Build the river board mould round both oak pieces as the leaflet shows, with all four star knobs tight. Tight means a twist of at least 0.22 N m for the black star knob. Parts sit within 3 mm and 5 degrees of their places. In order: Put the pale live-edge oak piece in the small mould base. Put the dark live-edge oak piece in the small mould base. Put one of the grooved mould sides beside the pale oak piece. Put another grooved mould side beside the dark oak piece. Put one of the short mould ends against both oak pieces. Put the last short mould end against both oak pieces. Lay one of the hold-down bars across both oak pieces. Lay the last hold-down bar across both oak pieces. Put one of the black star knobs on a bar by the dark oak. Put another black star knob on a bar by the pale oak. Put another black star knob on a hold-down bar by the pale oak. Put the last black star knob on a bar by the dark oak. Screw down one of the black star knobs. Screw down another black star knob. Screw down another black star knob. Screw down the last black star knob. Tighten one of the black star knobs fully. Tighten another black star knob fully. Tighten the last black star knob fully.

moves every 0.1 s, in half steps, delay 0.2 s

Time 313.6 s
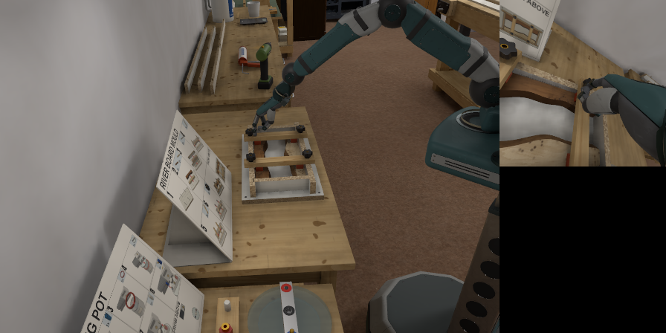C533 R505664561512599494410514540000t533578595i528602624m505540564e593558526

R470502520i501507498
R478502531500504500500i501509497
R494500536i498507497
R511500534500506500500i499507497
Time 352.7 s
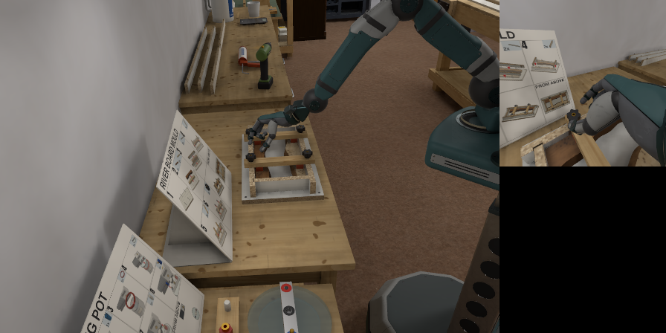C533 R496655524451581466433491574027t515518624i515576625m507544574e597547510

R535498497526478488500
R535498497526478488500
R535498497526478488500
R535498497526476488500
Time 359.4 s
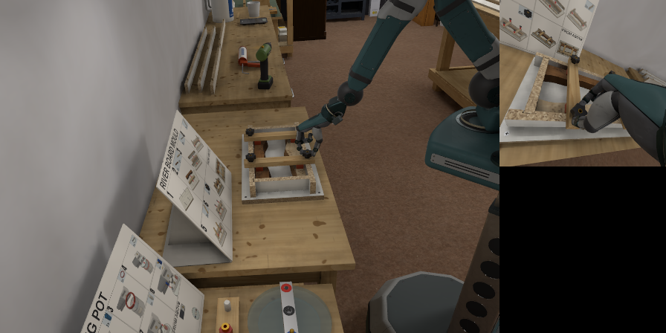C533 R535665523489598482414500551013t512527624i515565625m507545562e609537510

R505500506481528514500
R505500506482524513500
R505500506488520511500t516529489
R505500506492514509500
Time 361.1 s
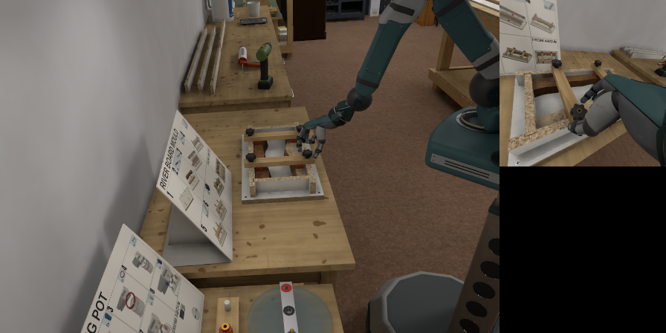C533 R536664524470591471430500571030t515516624i515577625m507544570e608538511

Ri500499500
hold
hold
R501482502
R501464504502498499500
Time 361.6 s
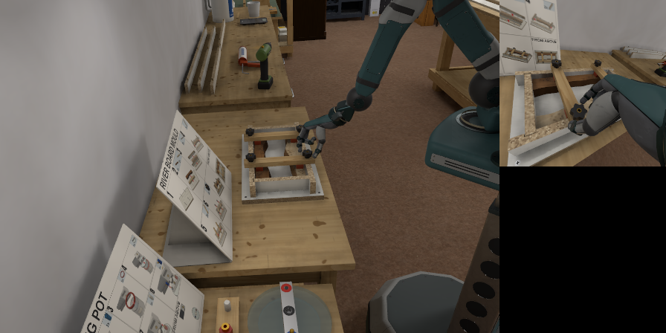C533 R536664524470591471430500571027t515517624i515576625m506544574e608538511

R501456514506496498500
R499460523512492496500
R498470534517486493500
R496482542523482491500
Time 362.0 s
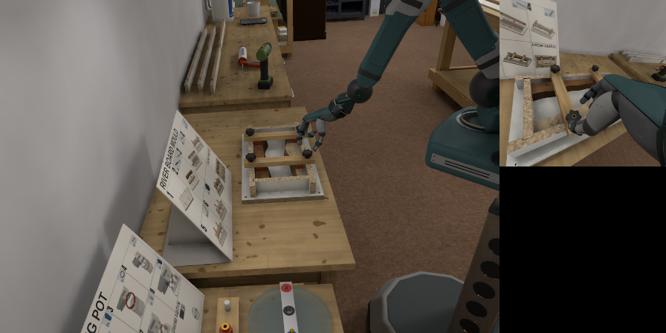C533 R536657527472592474427497569027t515517624i515576625m506544574e615533510

R497490550527480490500
R498496554527478490500
R498500554528478487500
R498500554528478487500
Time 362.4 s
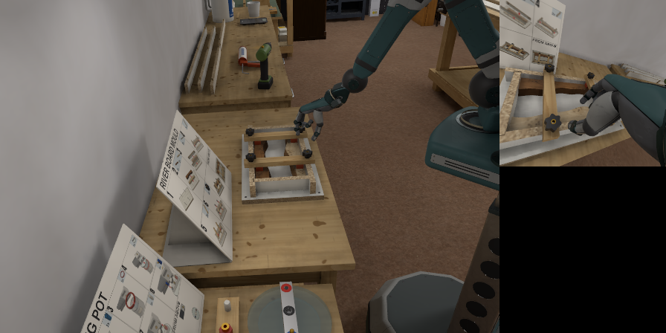C533 R536654537482598488418492556027t515517624i515576625m506544574e617533512

R498500554528476487500
R498498554526476488500
R499498553525478487500
R498500554525476487500
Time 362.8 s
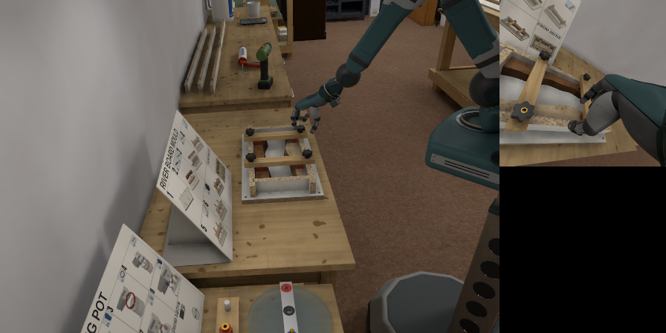C533 R535654549492600506409490539027t515517624i515576625m506544574e616534516

R499502553525476487500
R499502553525476487500
R500504547522478486500
R499508543519480489500
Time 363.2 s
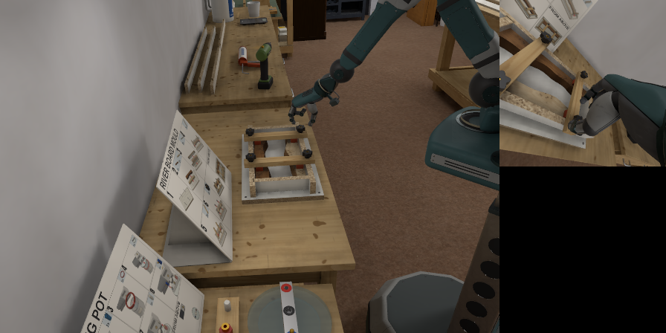C533 R535654559499598521403494523027t515517624i515576625m506544574e615535519

R501516532514486492500
R500520520509492496500
R500514510
R501506504502498499500
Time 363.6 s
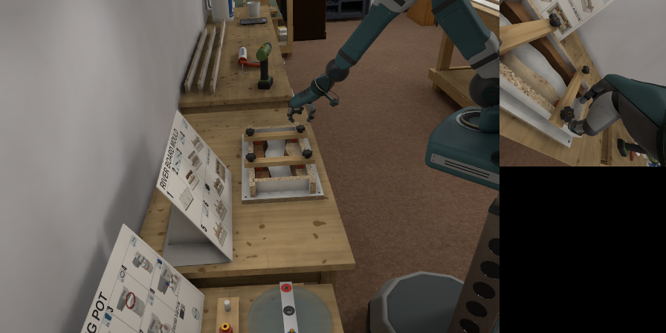C533 R535657567503594533400499510027t515517624i515576625m506544574e612539523

hold
hold
R502502499503496500500
R500504497508492501500
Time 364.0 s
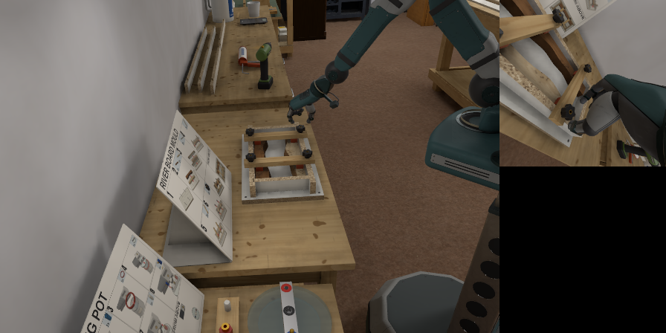C533 R535658568503594534400500509027t515517624i515576625m506544574e611539523

R500508497513486501500
R502512496517482500500
R503514498517484500500
R502516499513488501500
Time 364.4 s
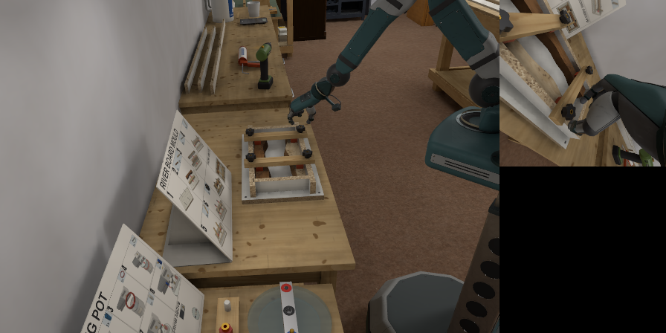C533 R535660568499590543400499500027t515517624i515576625m506544574e610540523

R502522499507492500500
R500524497
R499516498
R500506500
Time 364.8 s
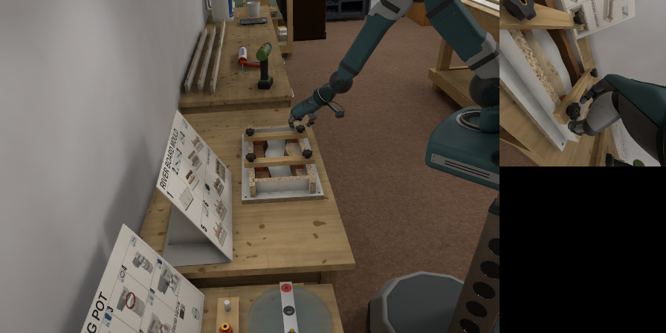C533 R535664568497587548400500493027t515517624i515576625m506544574e608542524

hold
Rt501504500i500495500
hold
Ri500495500
Rt500503501i500495500
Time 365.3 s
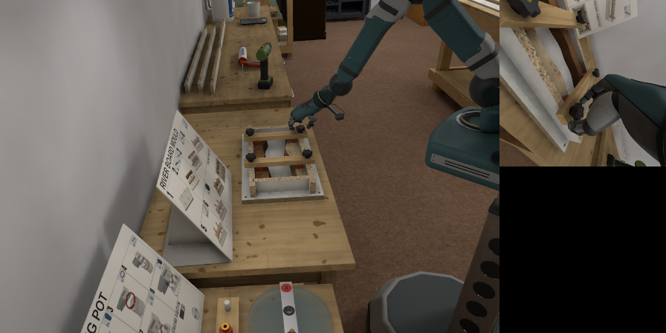C533 R535665568497588548400500493025t515519624i515574626m506544574e607542524

Rt500503501i500495500
Rt500503500i500495500
Rt500505500i500495500
Rt500506500i500494500
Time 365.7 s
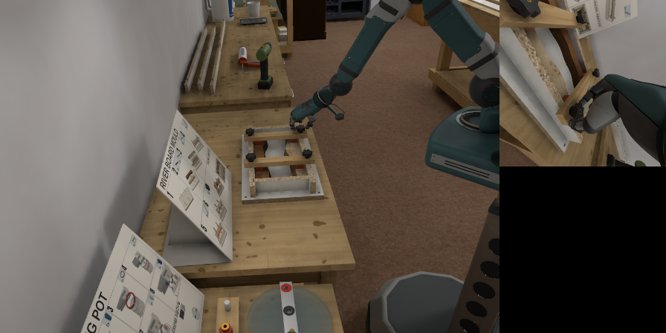C533 R535664568497588548400500493018t515523625i516568626m506544574e607542524

Ri499500500
Rt500505499i500493498
Rt501516495i502482494m500500498
Rt502525491i504472489m500500497
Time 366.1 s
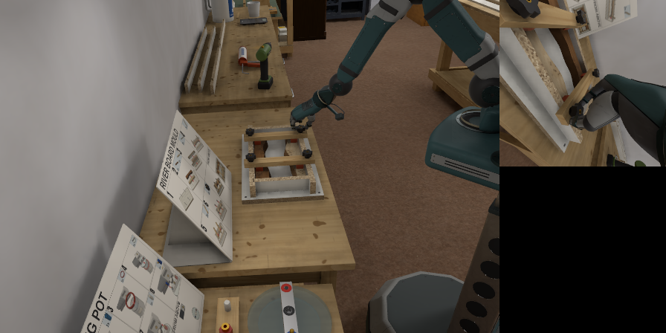C533 R535664568497588548400500493014t515526625i515566626m506544574e607542524

Rt502528489i505471488
R501498502496504501500t503529489i506471488m500500497
R500498503490510500500t503528490m500500497
R498498504484516499500i505471488m500500497
R499498506480522500500m500500497
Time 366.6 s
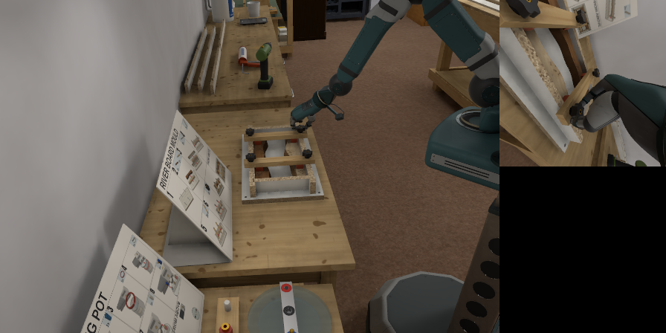C533 R535665568497589546400499496012t515527624i515565625m506544570e607543525

R499496506477526502500
R501498504477528502500t505529489m500500497
R501498504477528502500
R501498504477528502500m500500497
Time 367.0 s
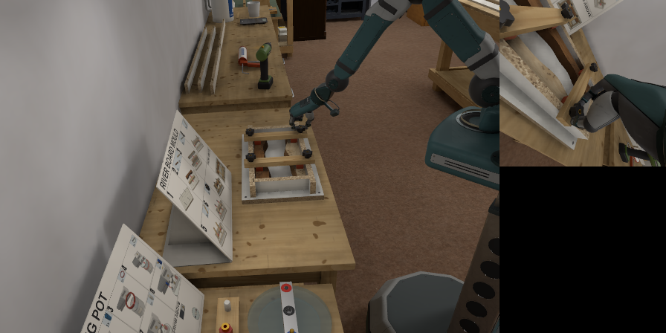C533 R535664568503595532401499512013t513527624i519564625m506544567e608543525

R502498506478528504500
R502498506479530505500t510529490i501473489m500501498
R504498505480530507500
R505498506480530507500t513530489
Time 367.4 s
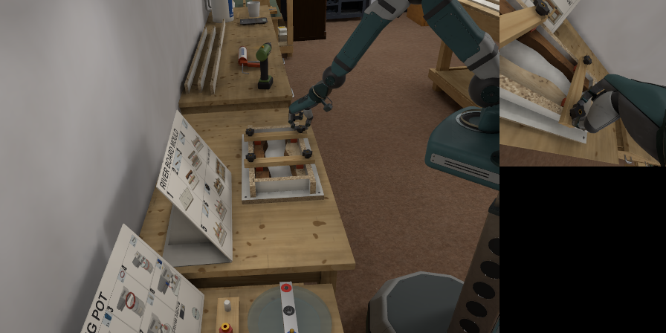C533 R535664568505599516405499532012t509527624i519563625m506544564e608543526

R505498506482530509500
R505498506480532510500
R505498506481532511500
R506500505482530513500t514530489i504473489
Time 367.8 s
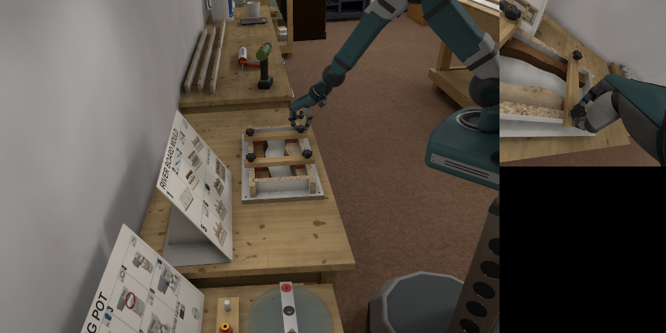C533 R535664568500600501414499552013t510527624i516564625m506545563e608543527

R506500505482530513500
R506500505482530513500
R506500505485528513500t516530489
R506500505488524514500
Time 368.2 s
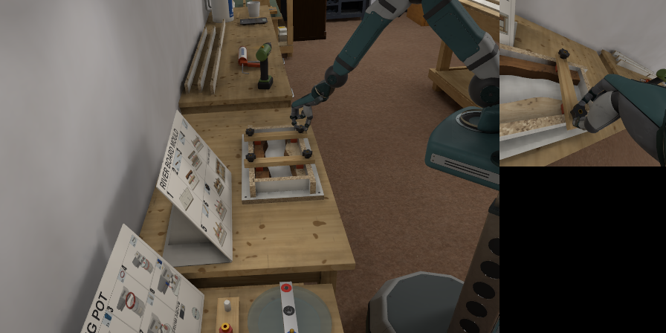C533 R535664568489599489428500569013t509527624i516564626m506545563e609543528

R505500504490518510500
R505500504493512508500
Rt518530489
R504500502498504501500
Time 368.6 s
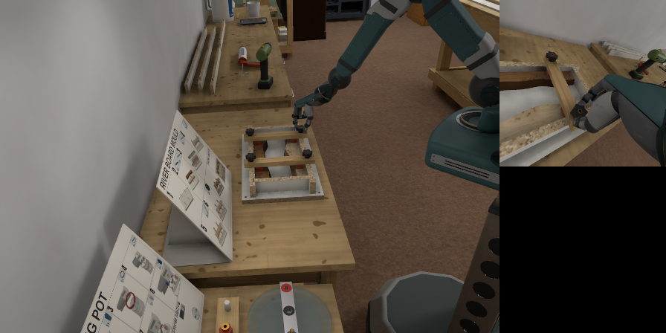C533 R535664568479597484439500579013t509527624i517565626m506545563e609543528

hold
Rt519530488
Rt513523493i502479493
Rt505508499i500492498
Rt500499500i500501500
R502500503t500496500i500503500
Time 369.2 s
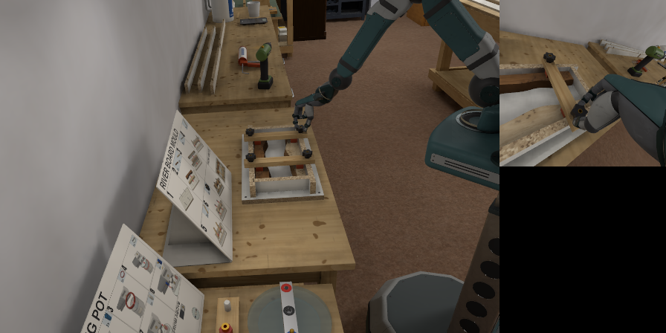C533 R535664568478596484440500580013t509527624i517565626m506545563e609543528

Rt501495500i500504500
Rt504489500i499510499m500499505
Rt505492500i499511499m500500506
Rt505495500i499506499m500500506
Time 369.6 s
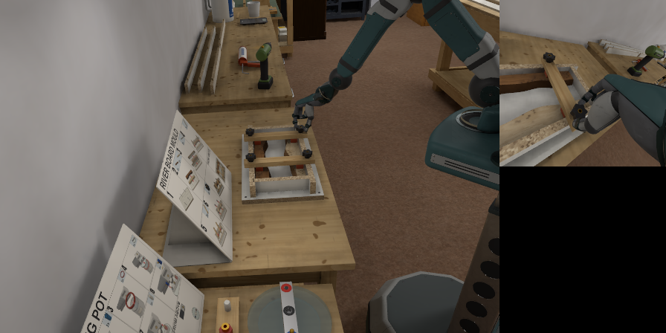C533 R535664568478596484440500580019t509523624i517569626m506545563e609543528

Rt503500500i499501500m500500506
Ri499498500m500499505
Rm500499504
hold
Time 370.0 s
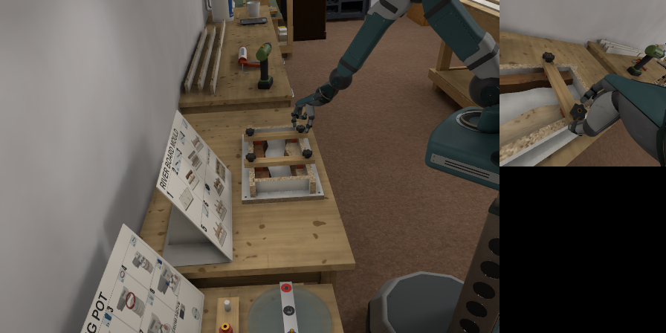C533 R535664569478596484440500580029t514517624i516577625m506544571e609543528

hold
R503484498t501488500i500512500
R508468497502496499500t501487500i500513500
R516456491505492496500
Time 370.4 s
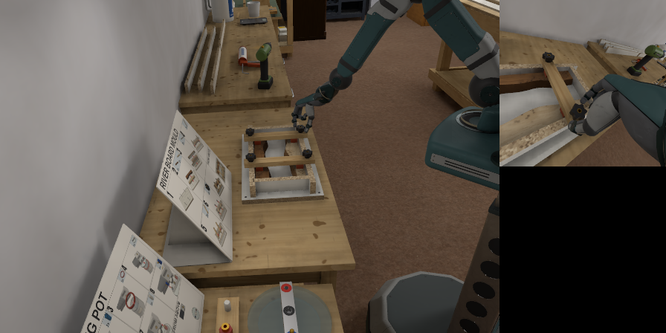C533 R535663569478596484440500580030t515516624i515578625m506543574e610542528

R525450484507488492500
R537444476512482489500
R546440468513476488500
R551442465514474485500
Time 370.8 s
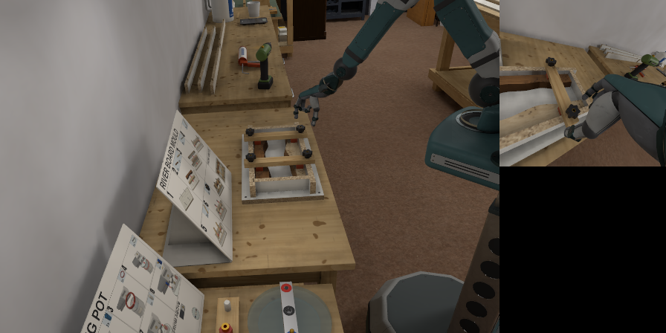C533 R541653565484598487433498575047t515505624i515589625m506544574e618534522

R549448466514474485500
R545454470512476486500
R538460474511478487500
R530470480508484491500
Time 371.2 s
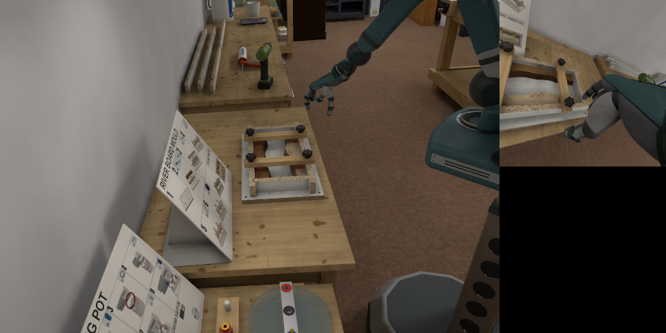C533 R552642559495600496421498561047t515504624i515589625m506544574e632526513

R519480486505490494500
R510490493502494496500
hold
hold
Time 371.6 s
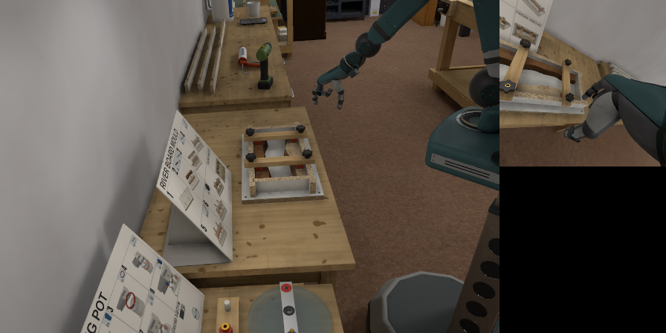C533 R557637556500600500415500553047t515504624i515589625m506544574e638524509

hold
hold
hold
hold
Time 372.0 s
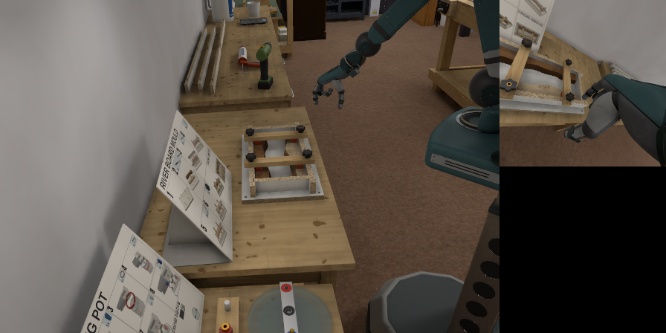C533 R557637556500600500415500553047t515504624i515589625m506544574e638524509

hold
hold
hold
hold
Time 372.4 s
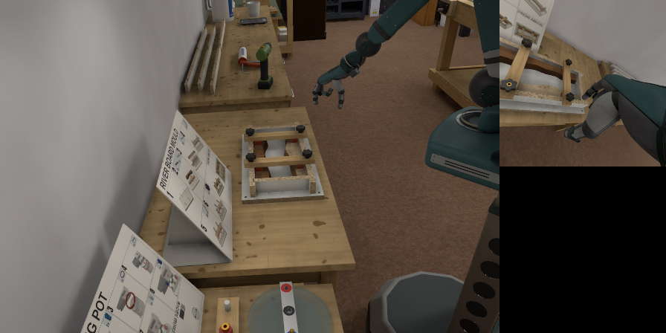C533 R557637556500600500415500553047t515504624i515589625m506544574e638524509

done
